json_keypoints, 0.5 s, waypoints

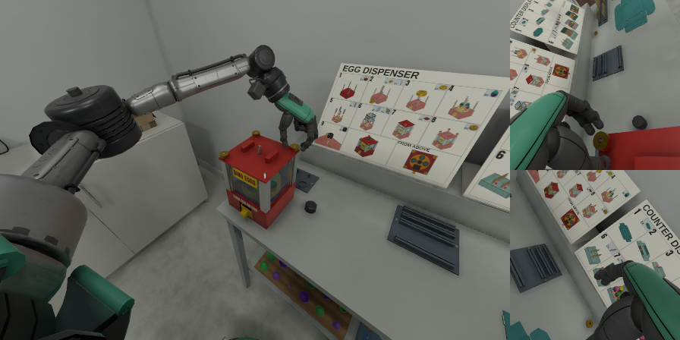R 460 -439 1087, -1 1 -100, 96 26 -1, 96, tips 15 -12 123, 24 106 124, 6 106 126, -10 41 66, -22 39 60. L 569 129 1025, 2 2 -100, -17 98 2, 34, tips 12 -19 125, 24 -68 126, 6 -67 125, -10 -40 66, -22 -39 59. Base. Head 25 34. Camera 135 38 1308, 67 35 -65, 42 -91 -5
{"right": {"points": [461.0, -439.9, 1207.0, 403.8, -454.2, 1087.5, 515.7, -423.5, 1086.6], "thumb": [14.5, -12.2, 123.0], "index": [23.7, 106.0, 124.2], "middle": [6.2, 106.1, 125.6], "ring": [-9.8, 40.6, 66.2], "little": [-21.7, 39.2, 59.8]}, "left": {"points": [566.7, 126.2, 1145.1, 564.0, 155.2, 1025.6, 573.3, 102.2, 1024.6], "thumb": [12.2, -18.9, 125.4], "index": [23.5, -68.0, 125.6], "middle": [5.9, -67.5, 125.0], "ring": [-10.1, -40.4, 65.8], "little": [-21.9, -39.1, 59.2]}, "base": [0.0, 0.0, 0.000], "head": [0.433, 0.599]}

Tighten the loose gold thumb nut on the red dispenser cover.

{"right": {"points": [460.0, -441.1, 1206.5, 403.1, -455.3, 1086.9, 514.5, -424.7, 1086.1], "thumb": [14.6, -12.3, 123.2], "index": [24.0, 106.4, 123.8], "middle": [6.2, 106.3, 125.6], "ring": [-9.9, 40.7, 65.5], "little": [-21.5, 39.2, 59.9]}, "left": {"points": [566.1, 126.8, 1146.8, 546.6, 136.9, 1026.5, 590.2, 117.4, 1027.3], "thumb": [14.8, -25.4, 124.4], "index": [23.5, -67.6, 125.6], "middle": [5.9, -67.5, 124.9], "ring": [-10.1, -40.6, 65.2], "little": [-21.6, -39.1, 59.2]}, "base": [-0.2, -0.2, 0.000], "head": [0.431, 0.599]}
